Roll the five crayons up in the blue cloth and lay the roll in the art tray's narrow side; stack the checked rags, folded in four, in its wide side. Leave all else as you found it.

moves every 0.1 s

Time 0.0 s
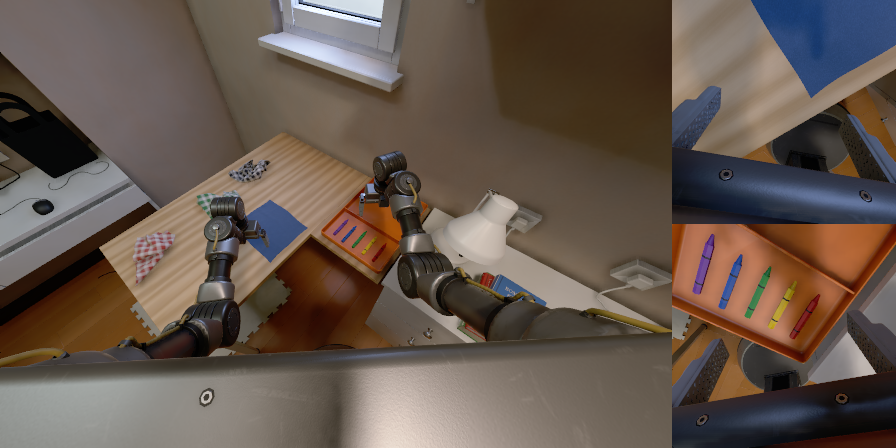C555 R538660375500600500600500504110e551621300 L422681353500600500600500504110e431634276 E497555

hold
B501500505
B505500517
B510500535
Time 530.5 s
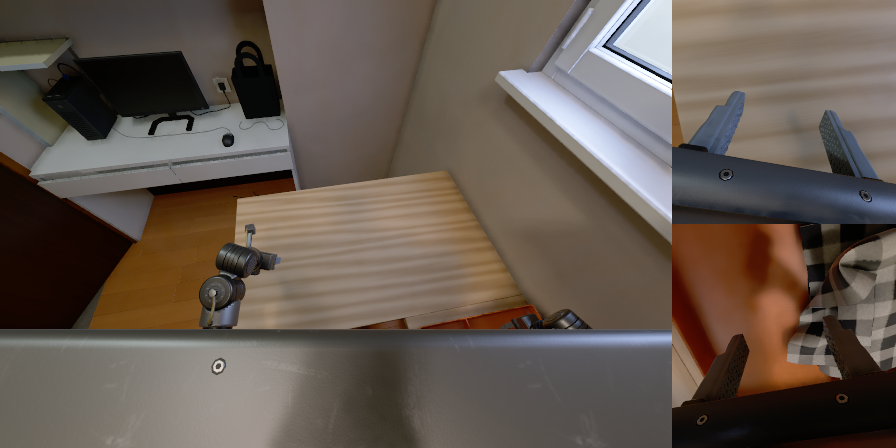C558 R640700266501600496522496403069e568642238 L442676328503591542598505482070e434642230 E500558

hold
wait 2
R500495500501500499500
R501489500501500498500
R501483500501500498500
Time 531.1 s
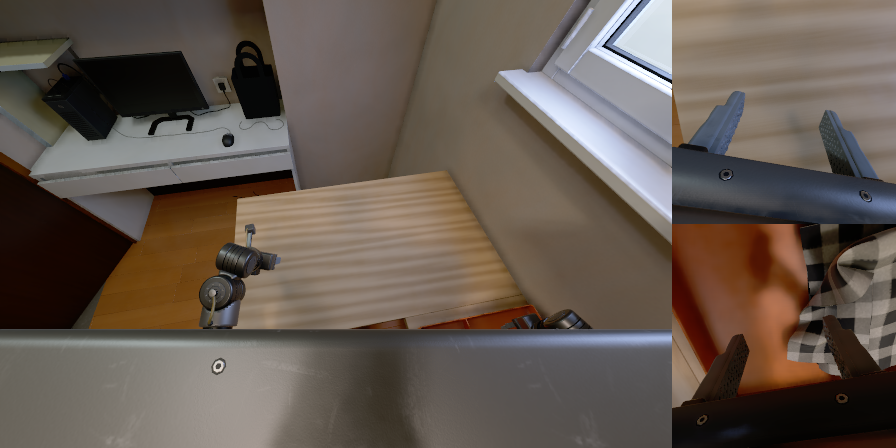C558 R640699266501600497522497403069e567642238 L442676328503591542598505482070e434642230 E500558

R501481499500500497500
R505481496501500496500
R510482491502500495500
R515485488502500495500
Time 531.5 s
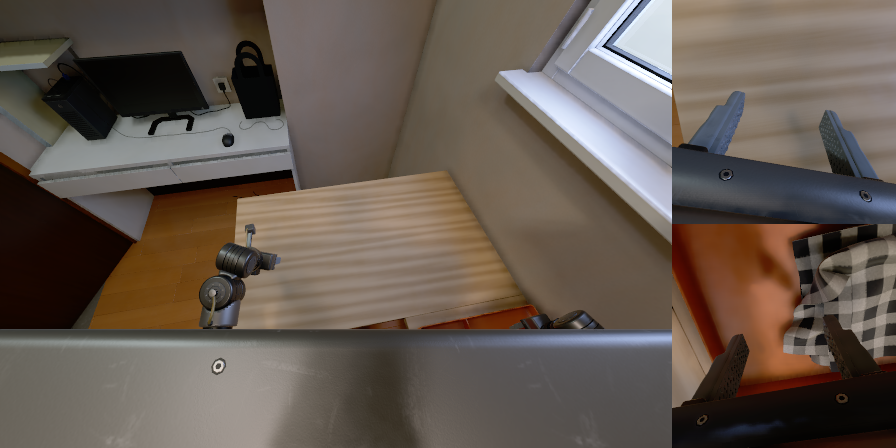C558 R642690265507600499522497403069e566642239 L442676328503591542598505482070e435642230 E500558

R518489485501500495500
R519493484501500497500
R517497484
R515500485
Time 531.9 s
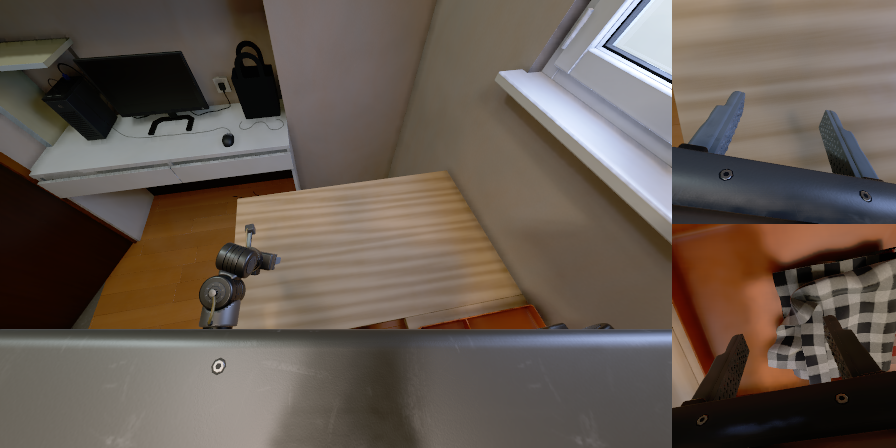C558 R649687259512599501522498402069e568642241 L442676328503591542598505482070e435642230 E500558

R514500486
R511500489
R507500491
R504500495
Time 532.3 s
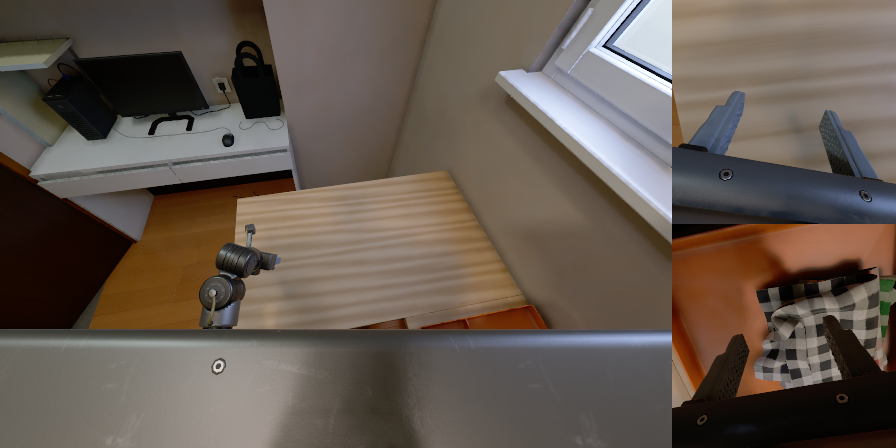C558 R654687254511599501522498402069e572642242 L442676328503591542598505482070e434642230 E500558

hold
hold
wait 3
R499500500
hold
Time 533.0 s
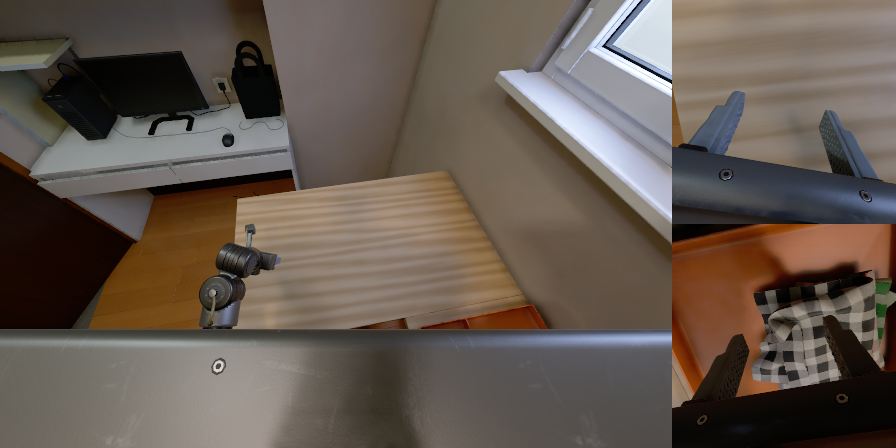C558 R654687253512599501522498402069e572642242 L442676328503591542598505482070e434642230 E500558

hold
hold
R500504500500500501496
R501509500500501503500
R501513500500501504496
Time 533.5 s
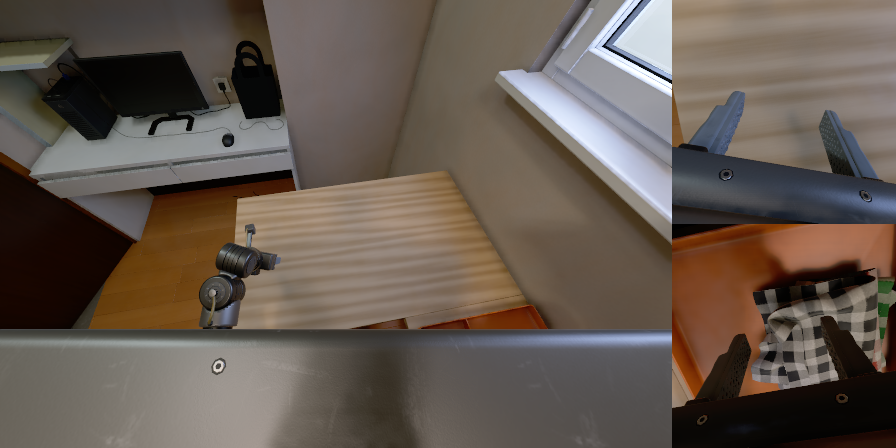C558 R654689253510600500522498402065e573642242 L442676328503591542598505482070e435642230 E500558

R501515500500502504496
R501515500500501503496
R501512500500501502496
R500510500
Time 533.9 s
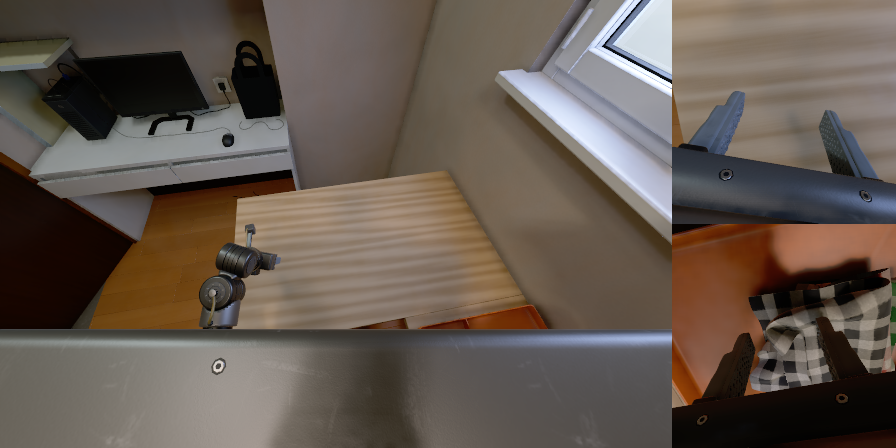C558 R655694253506600500520499402057e575642241 L442676328503591542598505482070e434642230 E500558

R499509500500501501500
R499507500500501502500
R500505500500501502496
hold
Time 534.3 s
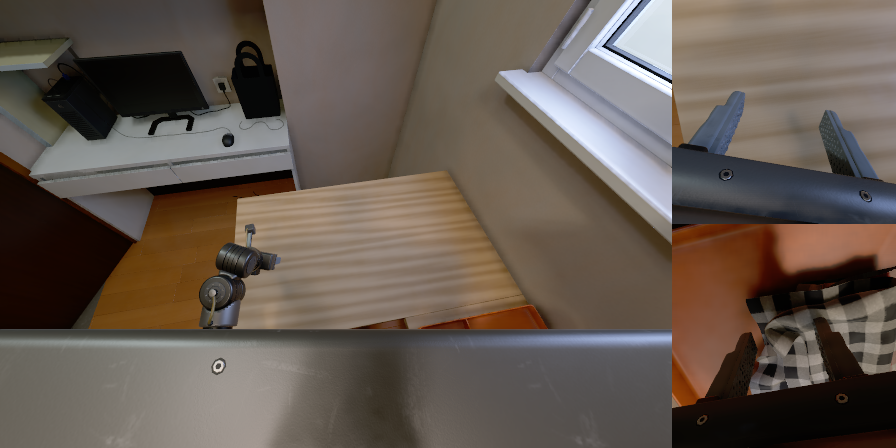C558 R655697253503600500519500402053e576642241 L442676328503591542598505482070e435642230 E500558

R500501501500500500496
R500500502
R499500503500500500496
R499500503
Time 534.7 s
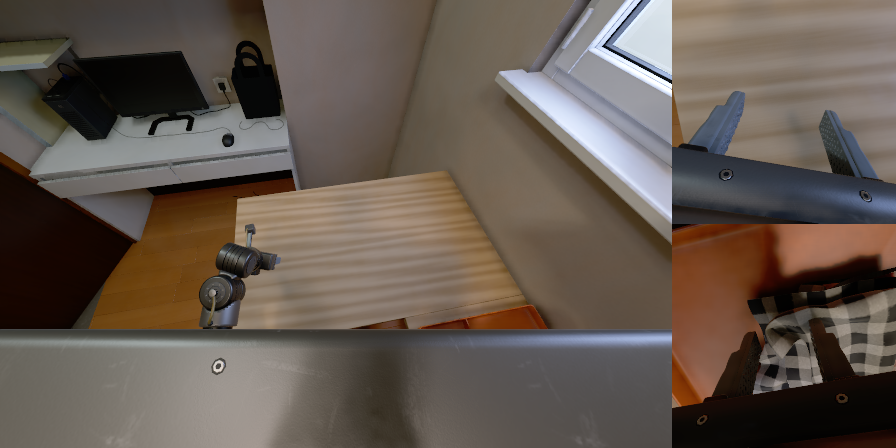C558 R655698254503600500519500402045e577642241 L442676328503591542598505482070e435642230 E500558

R500500504500500500496
R500501504
R500501503500500500496
R500500503
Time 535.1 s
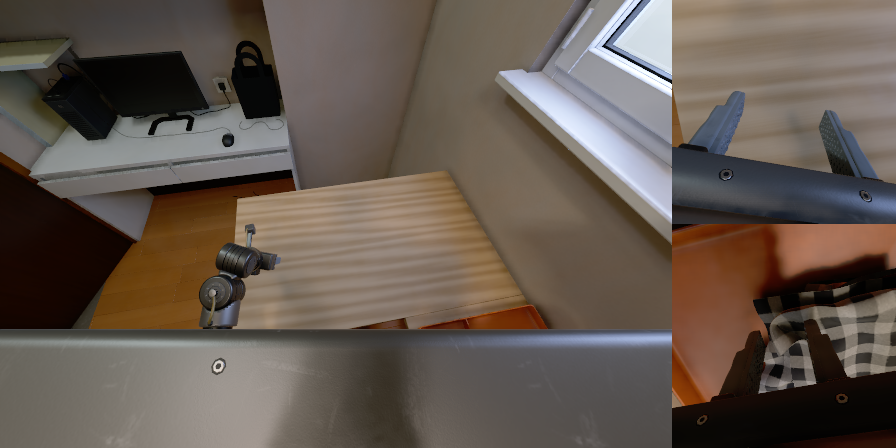C558 R654698255503600500519500402037e577641241 L442676328503591542598505482070e434642230 E500558

R501500503500500500496
R501500503
R500500503500500500496
R500500503
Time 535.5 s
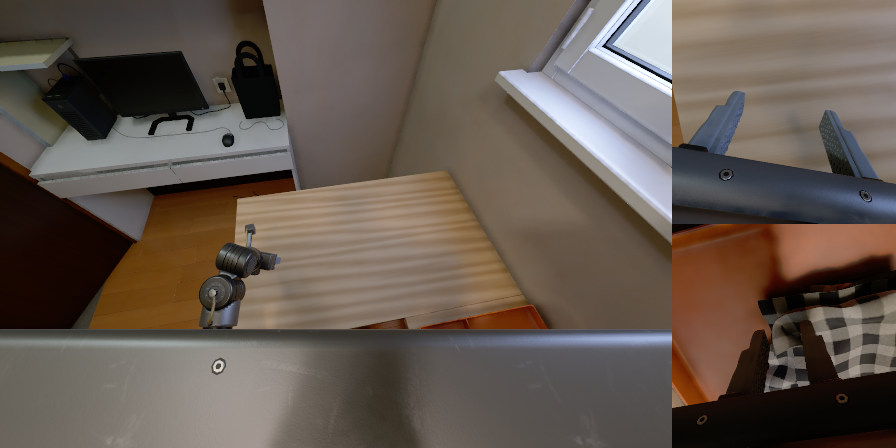C558 R655698257503600500519500402029e577641242 L442676328503591542598505482070e434642230 E500558

R500500502500500500496
R500500502
R500500501500500500496
R500500501
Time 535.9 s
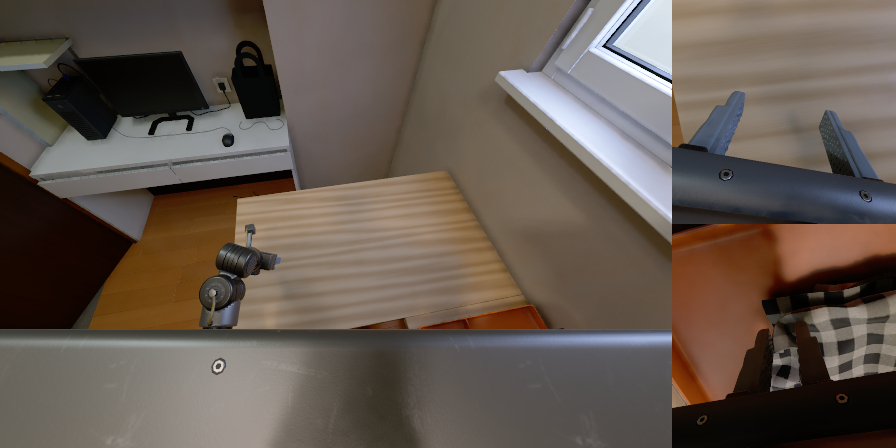C558 R655699258503600500519500402021e577641242 L442676328503591542598505482070e435642230 E500558

R500500501500500500496
hold
R500500500500500500496
hold
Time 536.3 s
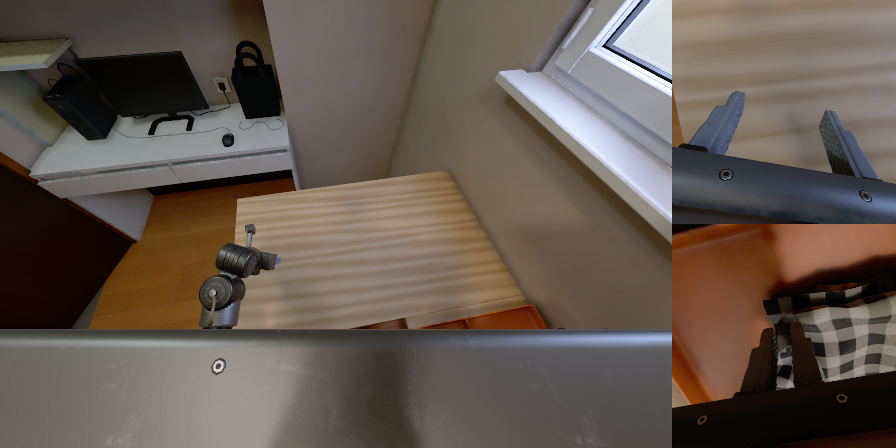C558 R655699258503600500519500402013e577641242 L442676328503591542598505482070e435642230 E500558

R500500500500500500496
hold
R500499500500500500497
hold
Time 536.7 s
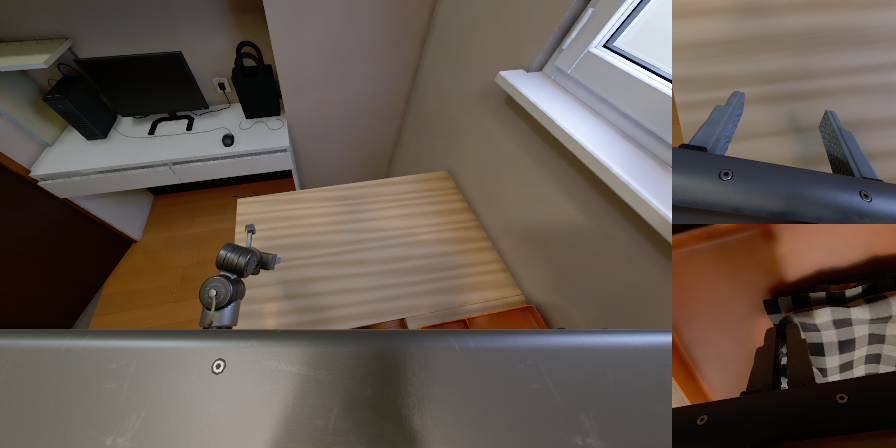C558 R655699258503600500519500402006e577641242 L442676328503591542598505482070e434642230 E500558

R500500500500500500497
hold
hold
hold
hold
R500500500500500500506
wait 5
R501498500497500499500
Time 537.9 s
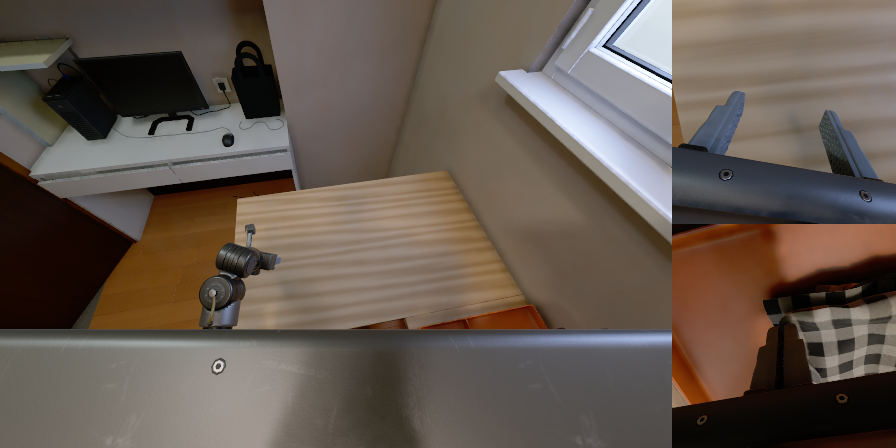C558 R655699258503600500519500402003e577641242 L442676328503591542598505482070e434642230 E500558

R501497500494500498500
R502495500492500498500
R502494501491500498500
R503493502490500498500
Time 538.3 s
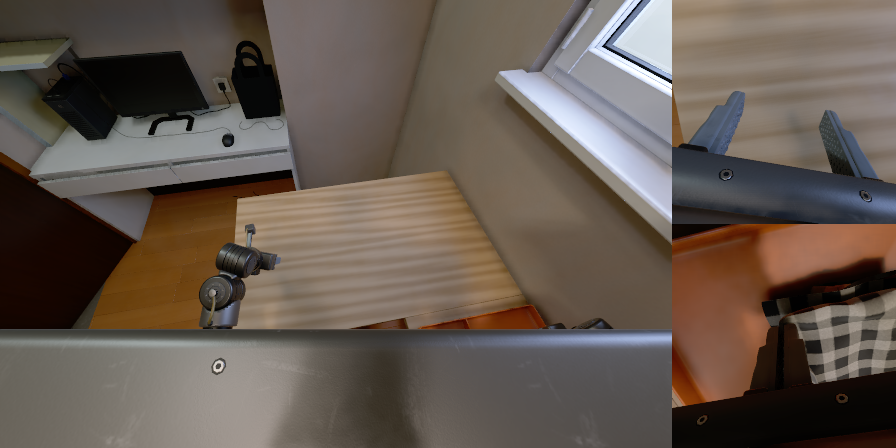C558 R655697258505600491518491402003e581641234 L442676328503591542598505482070e435642230 E500558

R503494502490500498500
R502495501491500499500
R502495501491500499500
R502494500491500498500
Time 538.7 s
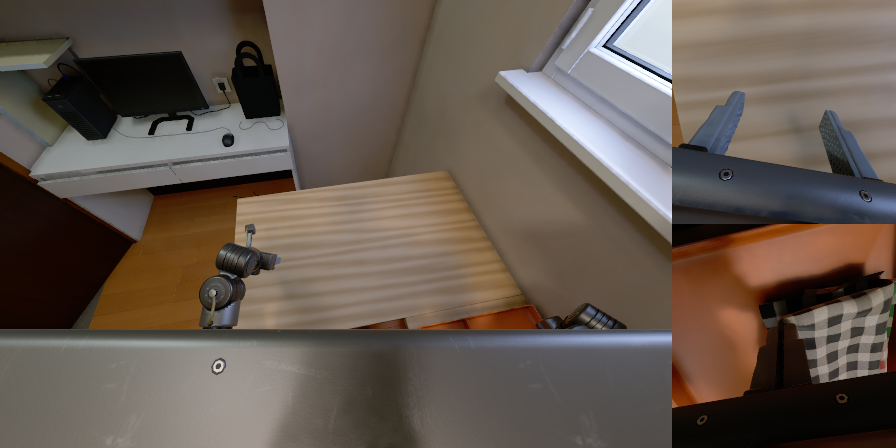C558 R657695259508597476518475405003e588639228 L442676328503591542598505482070e434642230 E500558

R502494501490500498500
R502495501491501498500
R502495501491501498500
R501497501493500499500
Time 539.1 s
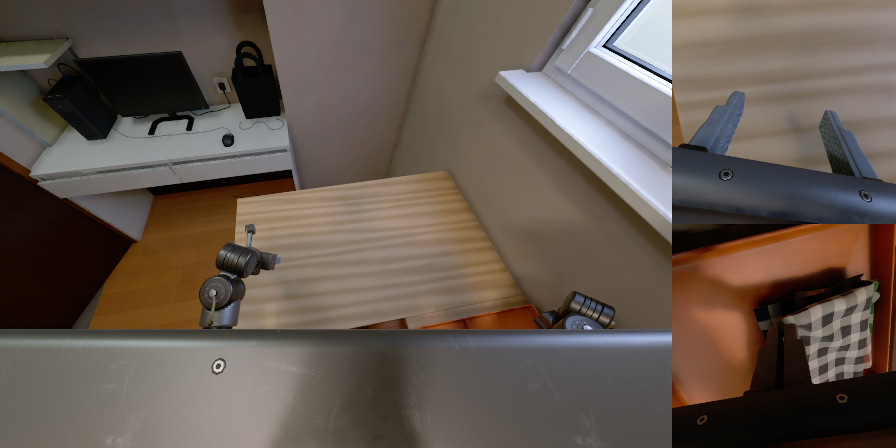C558 R657692259511592463516462409003e596636225 L442676328503591542598505482070e434642230 E500558

R501498500494500499500
hold
R500499499498500500500
hold
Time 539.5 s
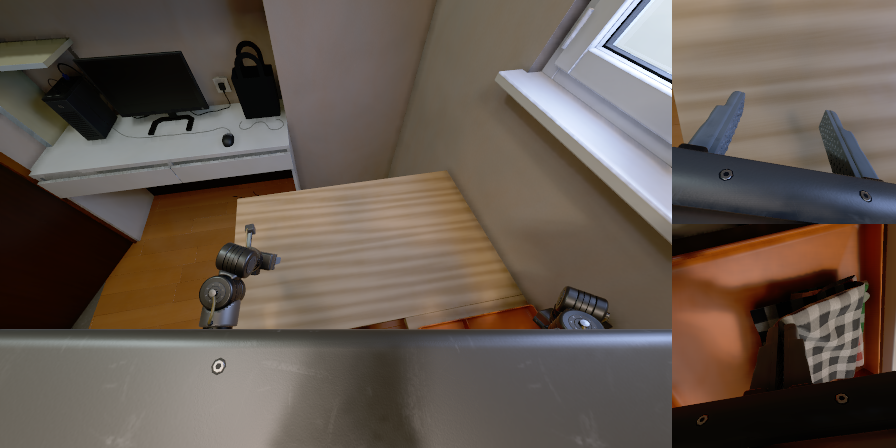C558 R658692259511590458516457411003e599635225 L442676328503591542598505482070e434642230 E500558

R500499500
hold
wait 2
R499502501
R499504501
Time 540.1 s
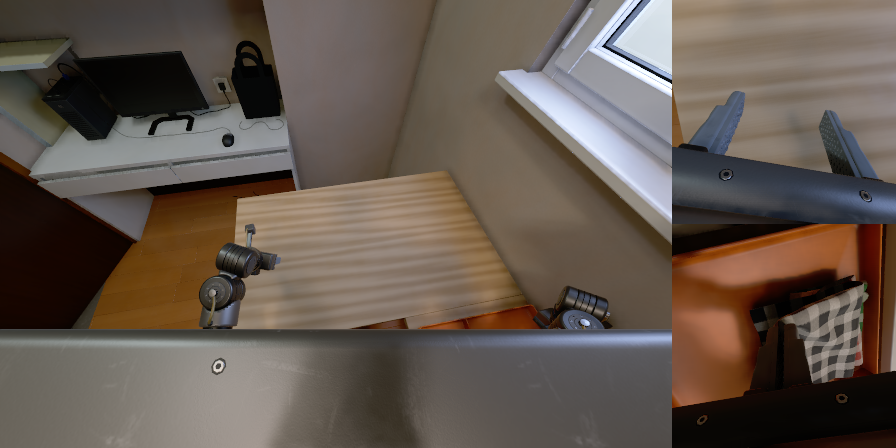C558 R658692259511590458516457411003e599635225 L442676328503591542598505482070e434642230 E500558

R498506502499500500500
R498507502
R498508503499500500500
R498509502499500500500
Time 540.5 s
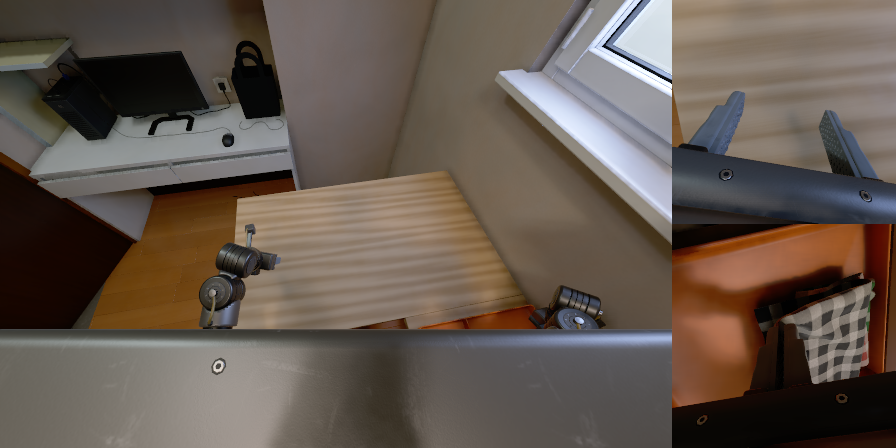C558 R657695260511590457516455412003e599635226 L442676328503591542598505482070e434642230 E500558

R498509502
R499507502
R498507501499500500500
R498507501
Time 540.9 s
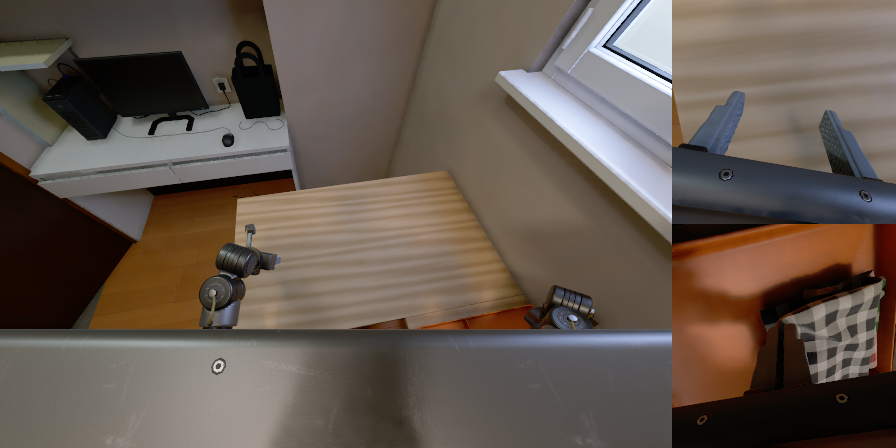C558 R656698260511589456516454412003e600635227 L442676328503591542598505482070e434642230 E500558

R499507501499500501500
R499506501
R499505501
R499504501499500500510
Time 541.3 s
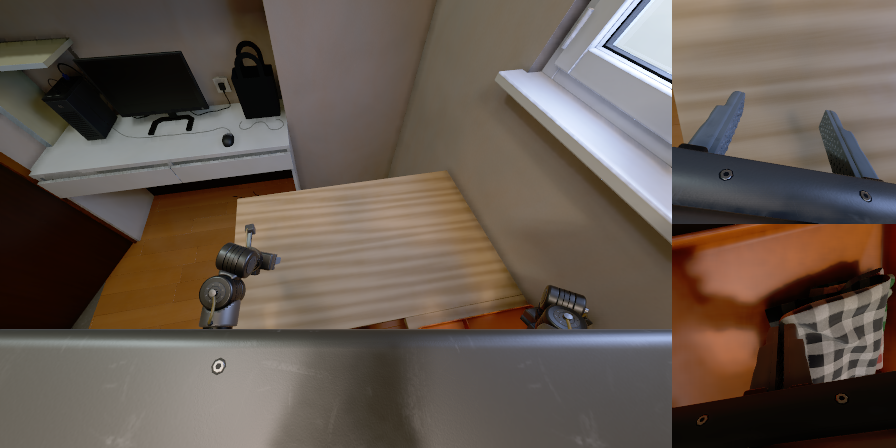C558 R656701261510589455516454413003e600635228 L442676328503591542598505482070e434642230 E500558

R499502502499500500506
R500501503500500500511
R500502503
R500502503500500500513
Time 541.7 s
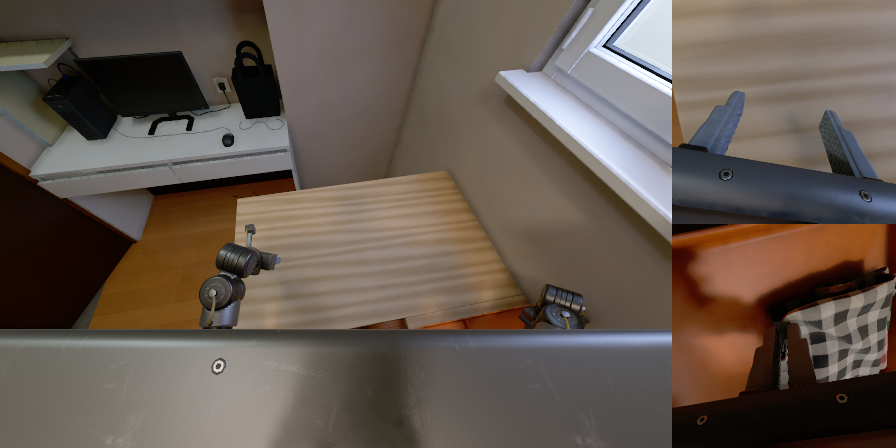C558 R656702262510588454516453413008e601635230 L442676328503591542598505482070e434642230 E500558

R499501503
R499501503500500500507
R499501504
R499500504500500500504
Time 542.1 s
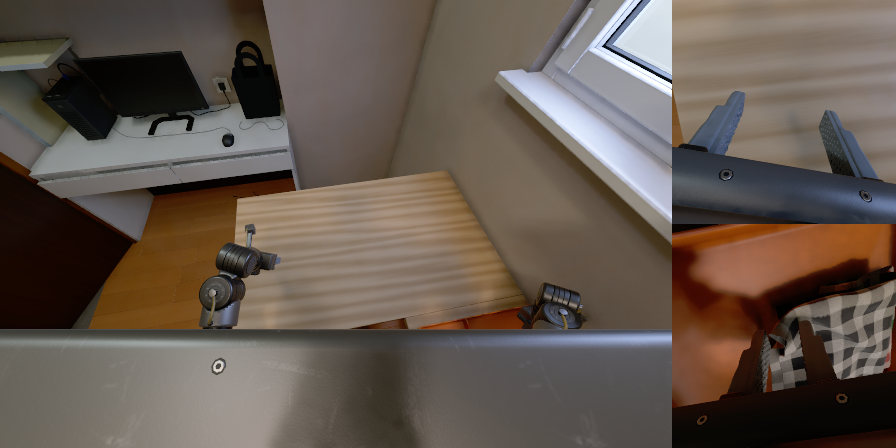C558 R655702263510588454516453413028e601635231 L442676328503591542598505482070e434642230 E500558

R499497505501500500500
R498494506502500500504
R498490507503500500500
R498487506503500500504
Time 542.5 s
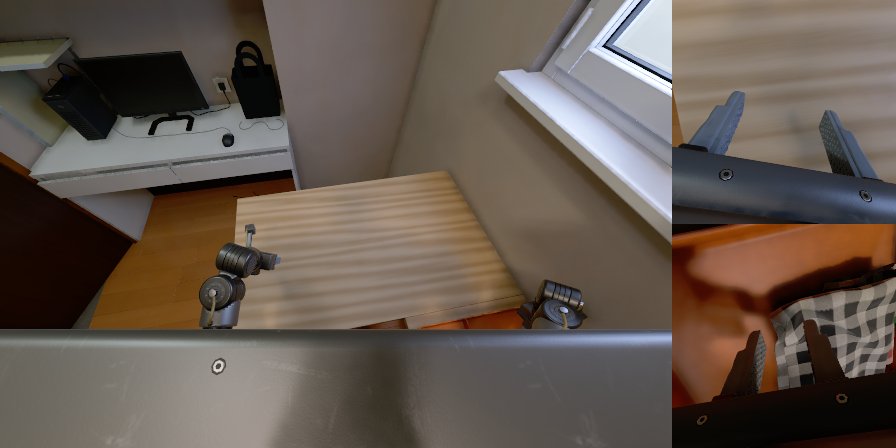C558 R655700266510589456516455412036e600635231 L442676328503591542598505482070e434642230 E500558

R498486505502500500500
R498488503502500500500
R495491501502500500500
R492493499503500500505
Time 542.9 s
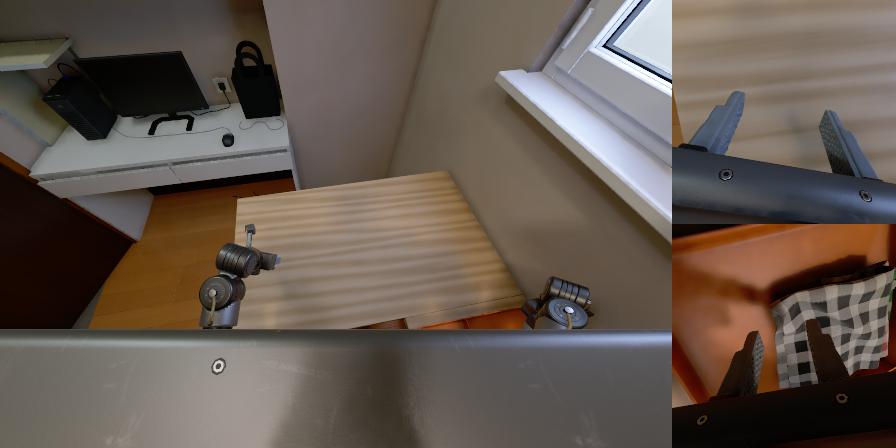C558 R654695267510591459516458411040e598636230 L442676328503591542598505482070e434642230 E500558

R487494497
R483495495502500500500
R480496494502500500500e482505489
R482496495502500500505e482504491
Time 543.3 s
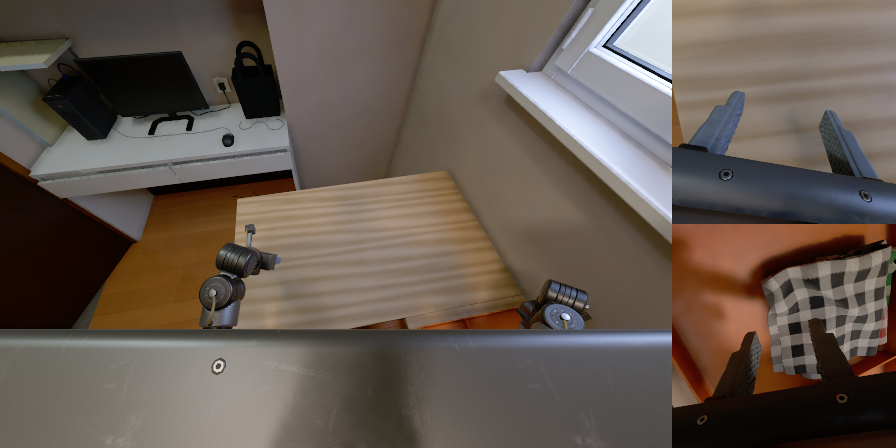C558 R648693266510592462516461409045e593637226 L442676328503591542598505482070e434642230 E500558

R485497496
R490498497501500500500
R495500499
R498500500
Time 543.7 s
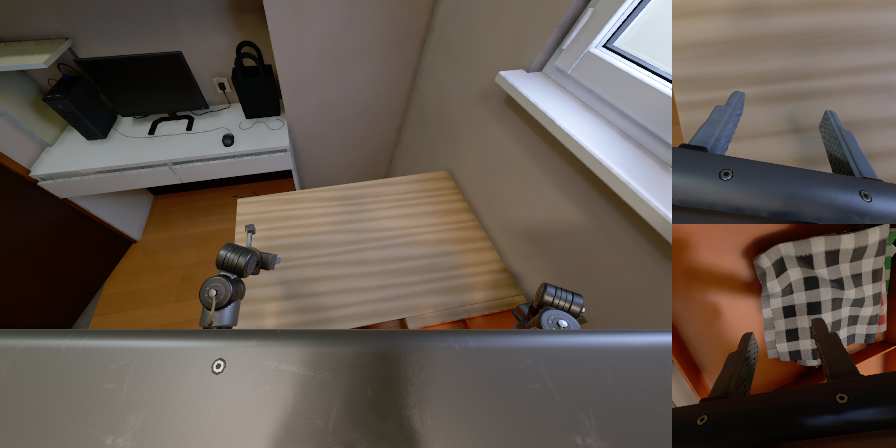C558 R643692264511593464516463409050e589638223 L442676328503591542598505482070e435642230 E500558

hold
hold
hold
R501502500503500501496
R502505501506500502500
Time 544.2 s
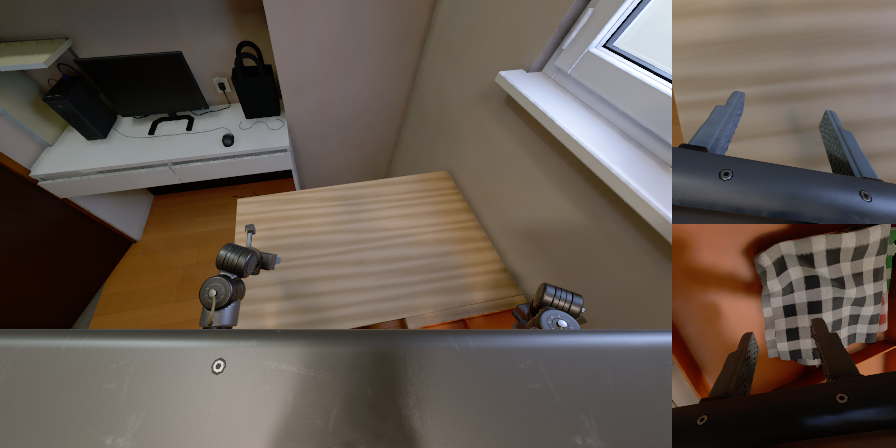C558 R643693264510593465517464408050e588638224 L442676328503591542598505482070e434642230 E500558

R502508500509500503500
R503509501510500503500
R502511500510500503496
R502511501510500503500
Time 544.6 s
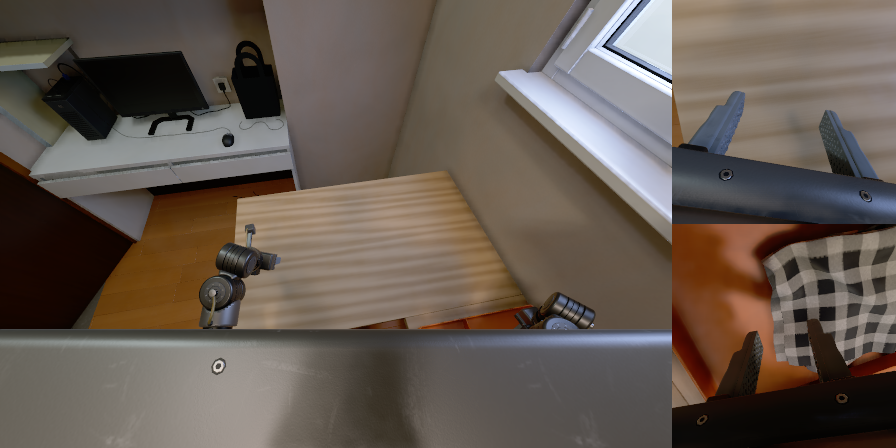C558 R644696265506597476518476405042e581640228 L442676328503591542598505482070e434642230 E500558

R502512499509500502496
R502512499507500502500
R501512499506500502496
R502512500506500501500
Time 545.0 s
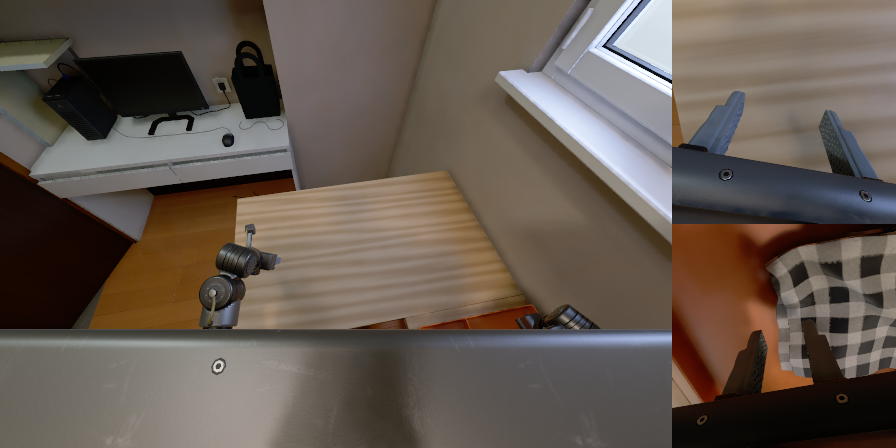C558 R645701264502599489518489402034e575642234 L442676328503591542598505482070e434642230 E500558

R501512500505500501496
R500510499504500501500
R500507500503500501496
R500506500
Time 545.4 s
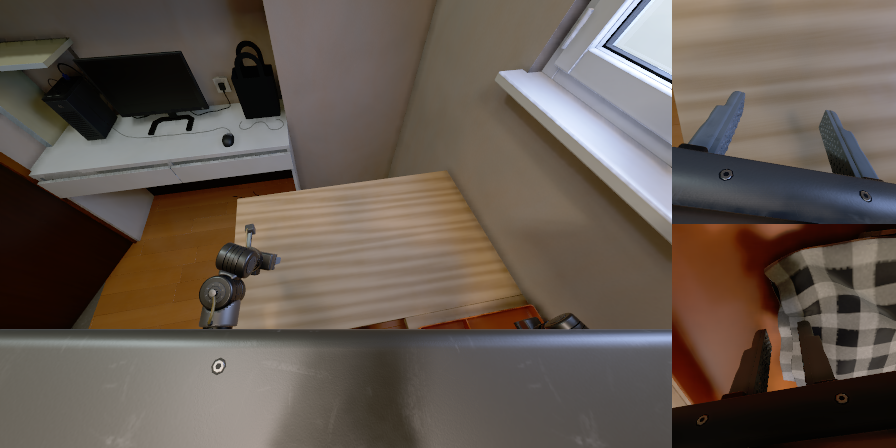C558 R645705264500600495519495402026e573642238 L442676328503591542598505482070e434642230 E500558

R500504500501500500496
R500504500
R500503500501500500496
R500502500
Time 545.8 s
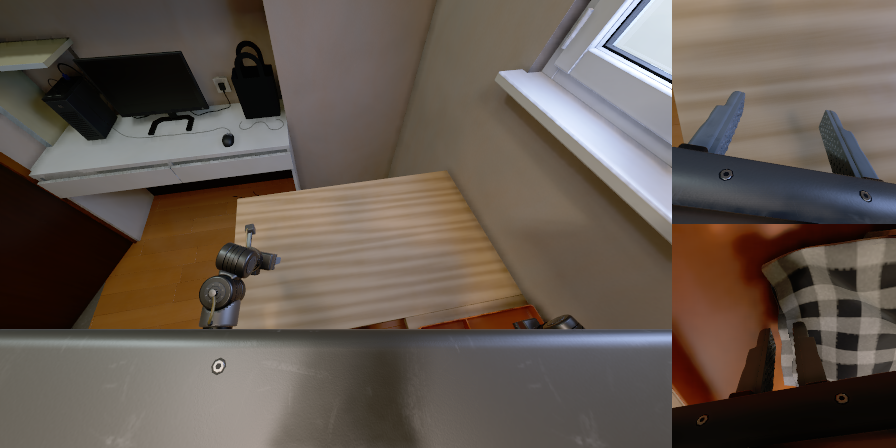C558 R645707264500600496519496402018e573642238 L442676328503591542598505482070e434642230 E500558

R500501500500500500496
hold
R500500500500500500496
hold
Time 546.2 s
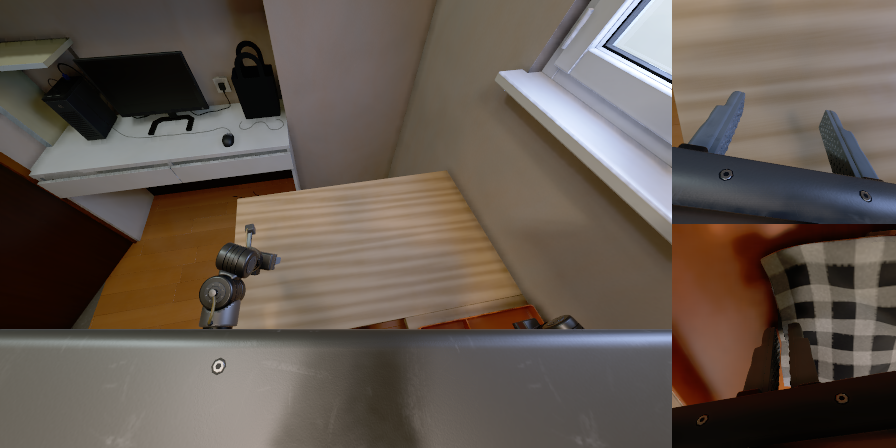C558 R645707264500600496519496402010e573642238 L442676328503591542598505482070e434642230 E500558

R500500500500500500497
R500500500
R500500500500500500497
hold
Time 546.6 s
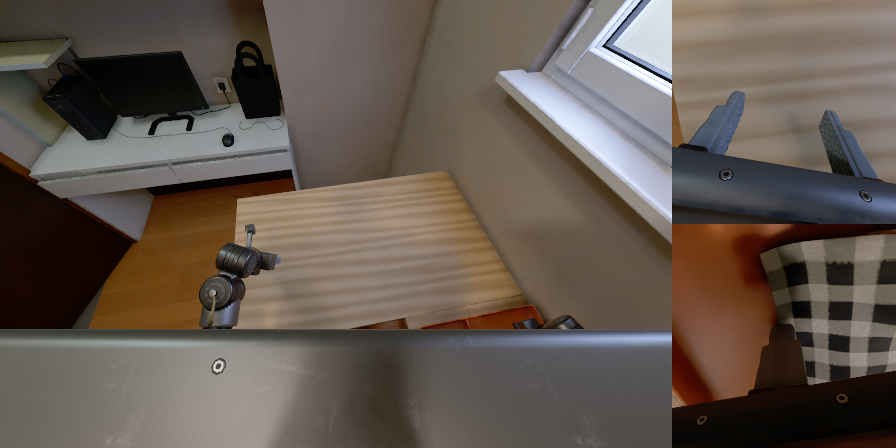C558 R645707264500600496519496402000e573642238 L442676328503591542598505482070e434642230 E500558

R499498501
R498496502
R497495503
R496495503
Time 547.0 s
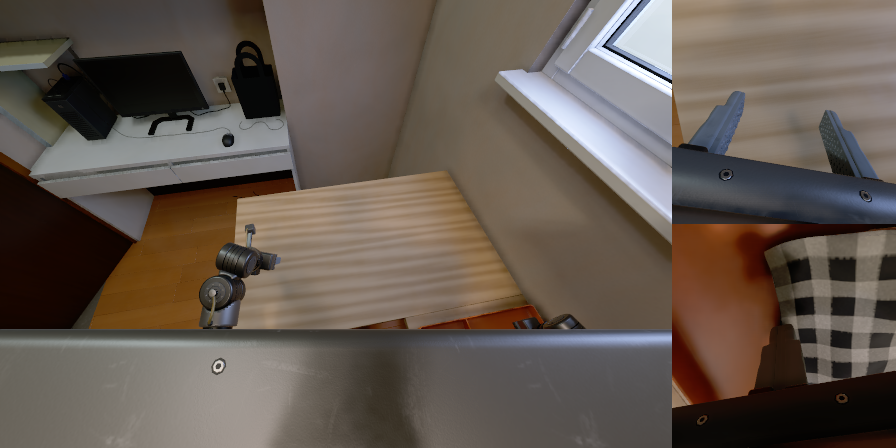C558 R644706265500600497519497402000e572642238 L442676328503591542598505482070e434642230 E500558

R493496502
R491498500
R490500499
R490500499
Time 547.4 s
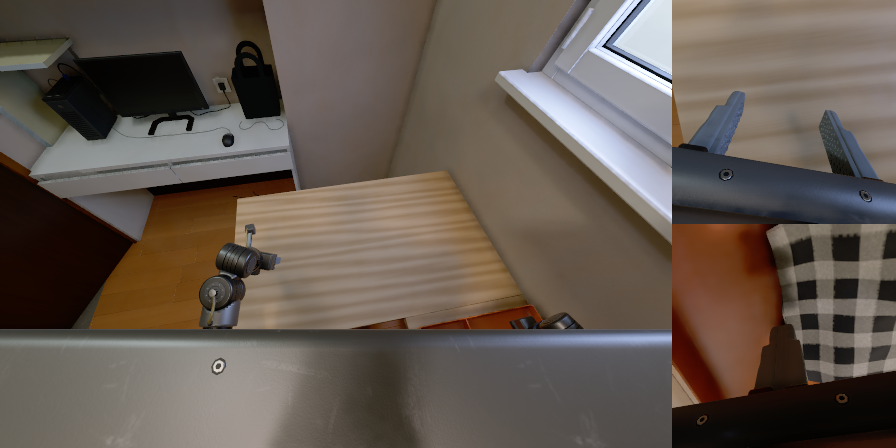C558 R641705265500600496519497402000e570642238 L442676328503591542598505482070e434642230 E500558

R491502499
R494504499
R497505499499500500500
R498505499
